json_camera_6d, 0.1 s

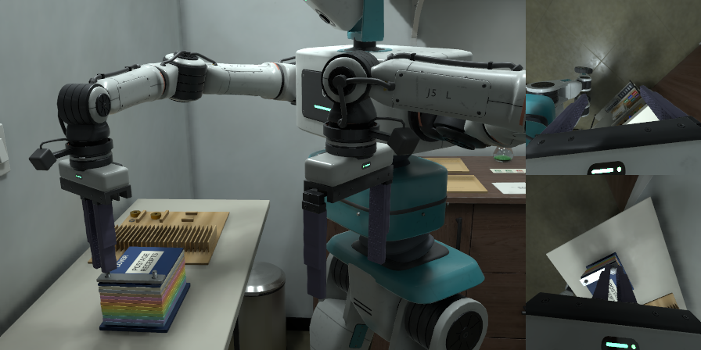R -258 141 890, 3 96 29, -75 -17 64, 14. L 116 128 739, 3 96 29, -71 22 -67, 122. Base. Camera 505, -3 -96 -29
{"right": {"position": [-0.258, 0.141, 0.890], "rotation": [-0.663, 0.238, -0.710, -0.748, -0.170, 0.642], "gripper": 0.014}, "left": {"position": [0.116, 0.128, 0.739], "rotation": [0.703, 0.189, -0.686, -0.711, 0.225, -0.667], "gripper": 0.122}, "base": [0.000, 0.000, 0.000]}

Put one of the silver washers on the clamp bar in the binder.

{"right": {"position": [-0.259, 0.143, 0.892], "rotation": [-0.663, 0.238, -0.709, -0.748, -0.170, 0.642], "gripper": 0.009}, "left": {"position": [0.116, 0.128, 0.739], "rotation": [0.703, 0.189, -0.686, -0.711, 0.224, -0.666], "gripper": 0.122}, "base": [0.000, 0.000, 0.000]}
